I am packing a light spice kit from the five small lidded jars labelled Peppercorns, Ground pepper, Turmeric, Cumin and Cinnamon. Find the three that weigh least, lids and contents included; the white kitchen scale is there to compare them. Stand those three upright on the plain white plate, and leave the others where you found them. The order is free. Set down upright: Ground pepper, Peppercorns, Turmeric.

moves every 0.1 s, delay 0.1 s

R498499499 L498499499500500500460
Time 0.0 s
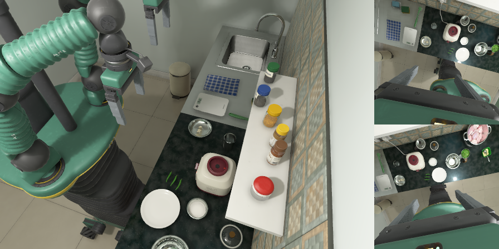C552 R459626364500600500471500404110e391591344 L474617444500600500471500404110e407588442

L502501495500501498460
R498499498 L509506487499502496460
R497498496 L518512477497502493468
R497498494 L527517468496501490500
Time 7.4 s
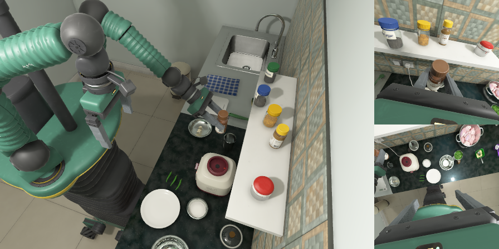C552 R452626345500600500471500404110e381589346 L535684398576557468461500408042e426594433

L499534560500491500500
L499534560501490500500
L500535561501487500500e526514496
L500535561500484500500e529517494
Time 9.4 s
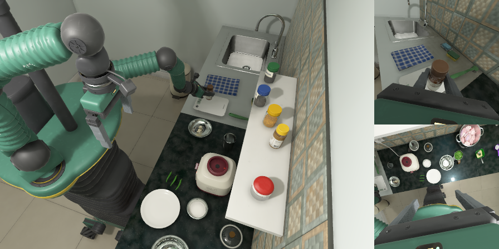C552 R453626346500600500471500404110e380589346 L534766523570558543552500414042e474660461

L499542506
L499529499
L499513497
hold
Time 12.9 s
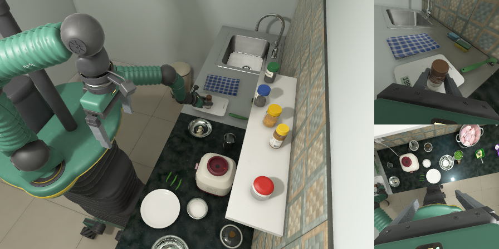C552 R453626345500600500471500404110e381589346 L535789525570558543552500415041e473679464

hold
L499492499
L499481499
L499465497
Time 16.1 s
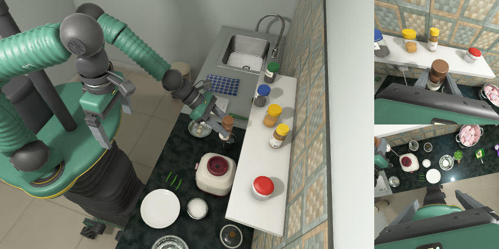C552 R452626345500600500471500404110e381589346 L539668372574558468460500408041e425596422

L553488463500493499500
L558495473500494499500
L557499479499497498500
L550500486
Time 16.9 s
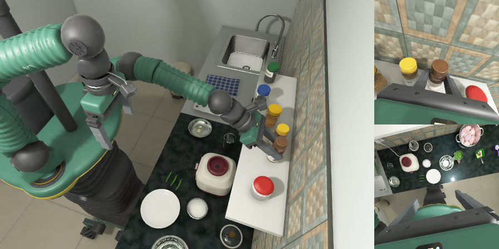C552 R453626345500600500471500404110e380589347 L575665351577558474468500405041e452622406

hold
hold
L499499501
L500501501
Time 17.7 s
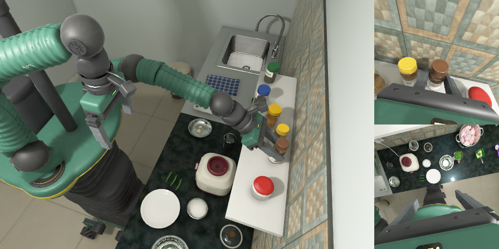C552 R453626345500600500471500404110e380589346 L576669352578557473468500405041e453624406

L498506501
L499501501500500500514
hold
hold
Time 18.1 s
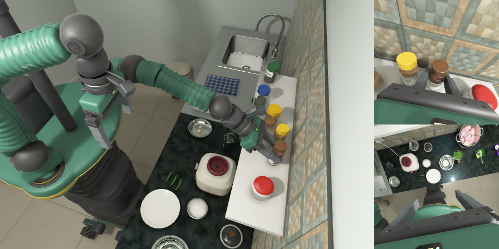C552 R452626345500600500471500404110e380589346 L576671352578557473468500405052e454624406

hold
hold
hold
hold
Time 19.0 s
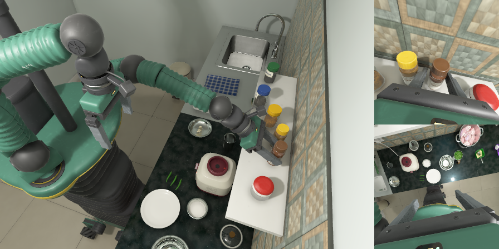C552 R452626345500600500471500404110e380589346 L576672352577557473468500405055e453624406

L490496504
L481494507
L470490511
L463488515
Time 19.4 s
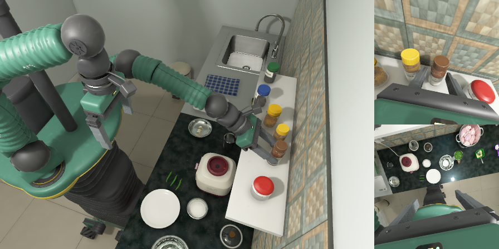C552 R453626345500600500471500404110e380589346 L570670355578557473468500405055e447616407

L463488526500503500500
L469489536500506501500
L484492542500506501500
L499494542
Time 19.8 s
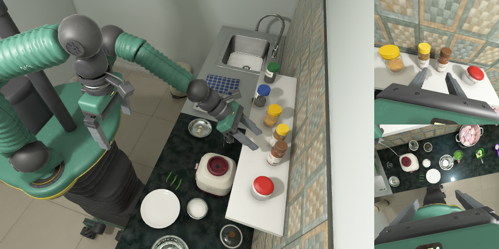C552 R452626345500600500471500404110e380589346 L557666368576557469462500408055e438602421

L506496535500502500500
L505497524500502500500
L501498512
hold
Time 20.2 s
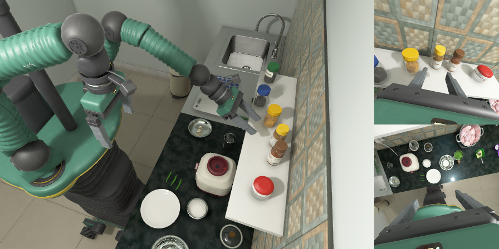C552 R453626346500600500471500404110e381589346 L559665379575557467460500408055e439601429

hold
hold
hold
hold
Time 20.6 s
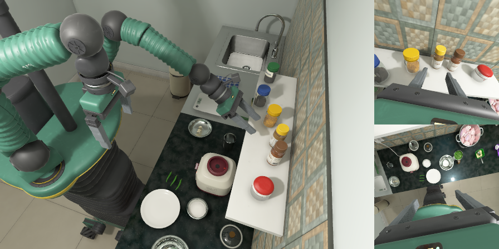C552 R452626345500600500471500404110e380589346 L559665378575557467460500408055e439600430

hold
L500500500
hold
hold
hold
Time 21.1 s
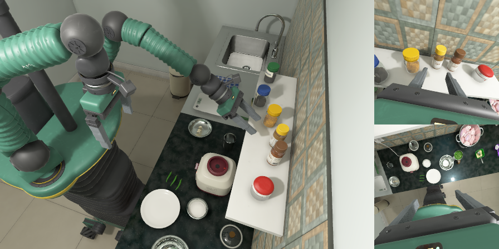C552 R452626345500600500471500404110e380589346 L560665378575557467460500408055e440601430

L506500497
L515502493
L525505488
L533508485
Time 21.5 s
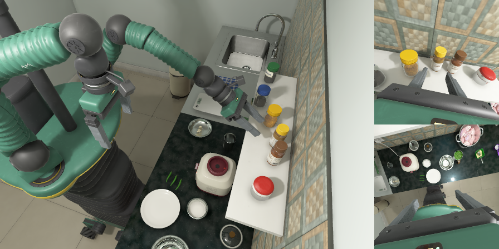C552 R452626345500600500471500404110e380589346 L566667375575557467460500409055e446605428

L535508484
L532507486
L524505489
L516502493500500499500
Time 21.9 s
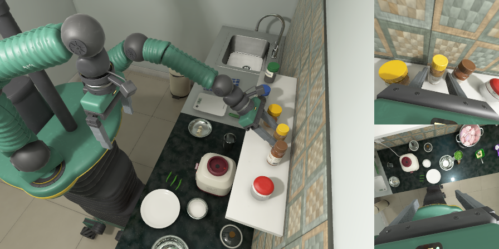C552 R453626345500600500471500404110e380589346 L580671369575558467460500408055e457618422

L507499497
hold
hold
hold
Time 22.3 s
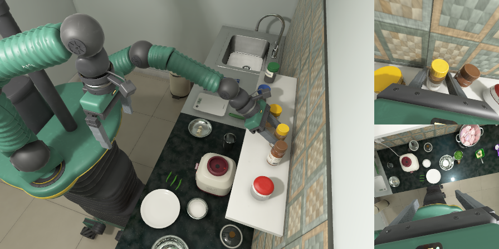C552 R452626345500600500471500404110e380589347 L582671368575557467460500408055e459621421

hold
L499499500500500500460
L499499500500500500460
L498498500500500500460
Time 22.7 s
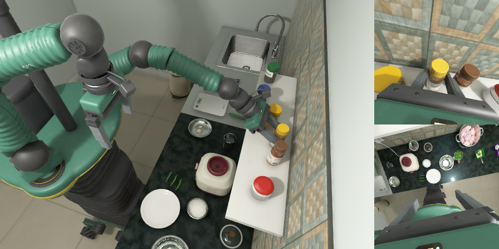C552 R453626345500600500471500404110e380589346 L582671368575557467460500408042e459621421

L498498500500500500490
L498498500500500500490
L498498500500500500490
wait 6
L497497501
hold
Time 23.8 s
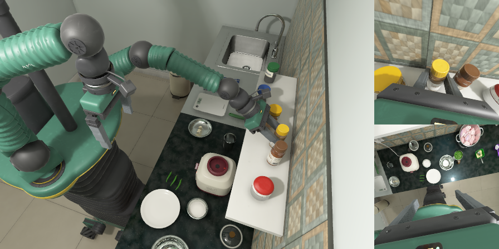C552 R453626345500600500471500404110e380589346 L582671368575557467460500408042e459621421

hold
hold
L493489502
L485481506
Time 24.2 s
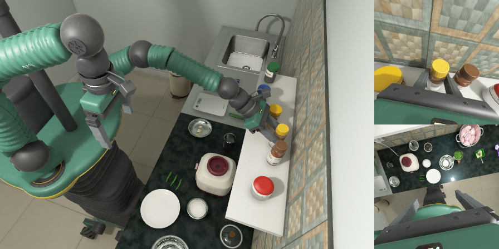C552 R453626345500600500471500404110e380589346 L582671368575558467460500408042e459621421

L468482514
L451489522
L441493528
L438496533500498501500
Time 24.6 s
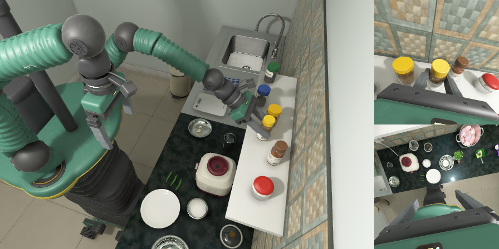C552 R453626345500600500471500404110e380589346 L564665376575557467460500408042e443603429

L444504540501496501500
L454514546501494501500
L468524553500491501500
L480532557500490501500
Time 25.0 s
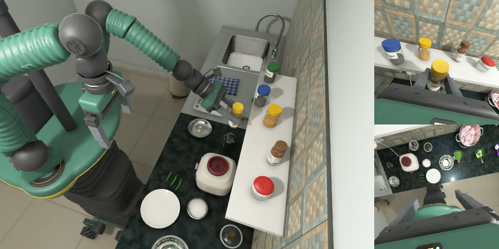C552 R452626345500600500471500404110e381589346 L543671395578557473468500405042e426593435

L490537559500489501500
L496539560500488501500e510504499
L498539560501487500500e516507497
L497537559501487500500e521509500
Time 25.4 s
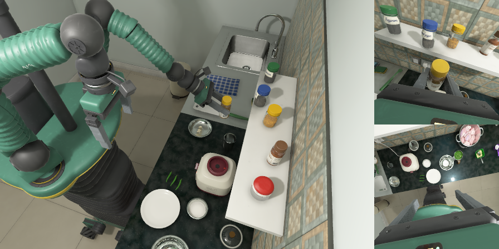C552 R453626345500600500471500404110e381589346 L541685417580557485482499402042e427594437

L496537560500487500500
L496538559500487500500
L496538559501487500500
L496538558501488500500
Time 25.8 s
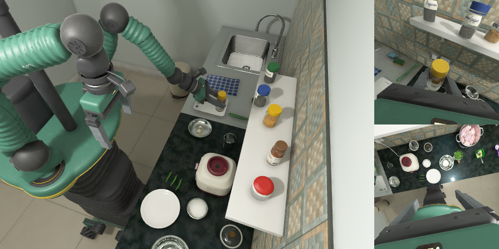C552 R452626345500600500471500404110e380589346 L540705446582557503503500400042e441600439

L496538558500487500500
L496537558500487500500
L495537558500488500500
L495537557500488500500
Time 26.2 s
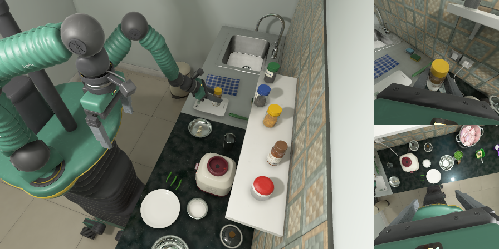C552 R453626345500600500471500404110e380589346 L539722471580558517521500402042e454611446

L495537557500488500500
L495537557500488500500
L496537557500489500500
L496537556500490500500
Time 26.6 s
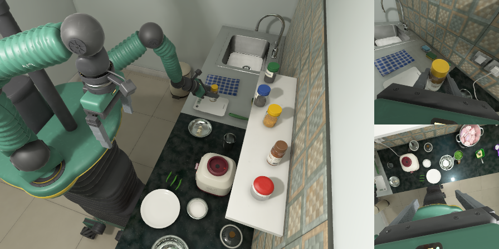C552 R453626345500600500471500404110e380589346 L537739496576558530538500407042e465626456

L495537556501490500500
L495538555501490500500
L496543549500492500500
L496549541500494499500
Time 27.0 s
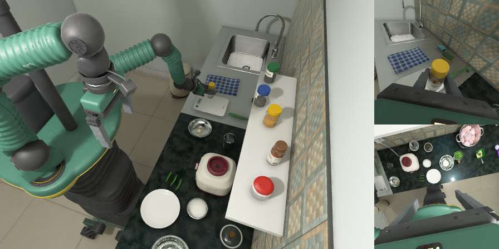C552 R453626346500600500471500404110e380589346 L536757520571558541550500413042e470645467

L497552528500496499500
L498552516500498500500
L499542506
L499529500
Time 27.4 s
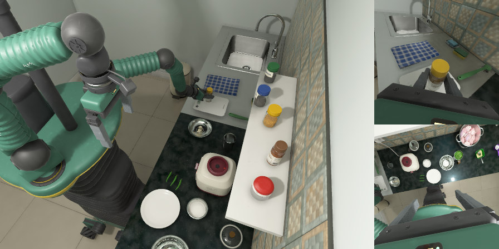C552 R453626346500600500471500404110e380589346 L535778529569558543553500415042e471664473

L499513498
hold
hold
hold
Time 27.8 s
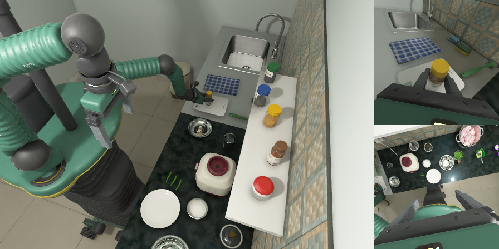C552 R453626345500600500471500404110e380589346 L535784529569558543553500415042e470672474

hold
L499498499
L500498498
hold
hold
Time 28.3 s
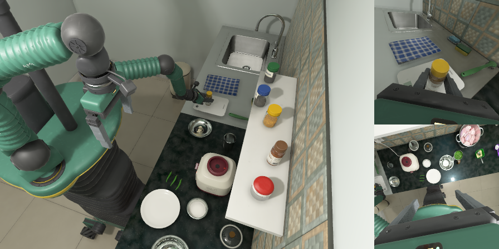C552 R453626346500600500471500404110e380589346 L536784528569558543553500415042e470672473

hold
L498503499
L498509499
L498510500
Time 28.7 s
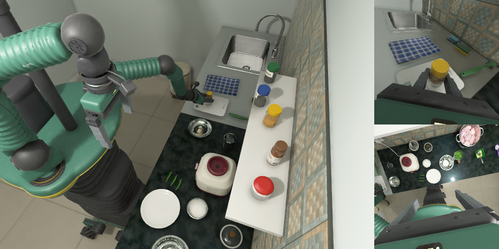C552 R453626345500600500471500404110e380589346 L536785528569558543553500415042e470673473

L498508500
L498504499
L498500499500499500512
hold
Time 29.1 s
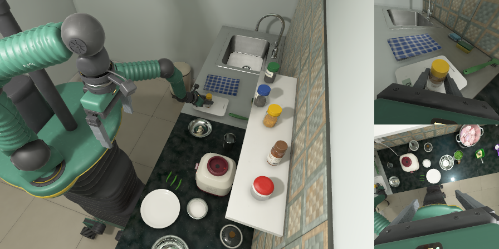C552 R453626346500600500471500404110e380589346 L536789528569558543553500415042e469678474

hold
hold
hold
L499498499
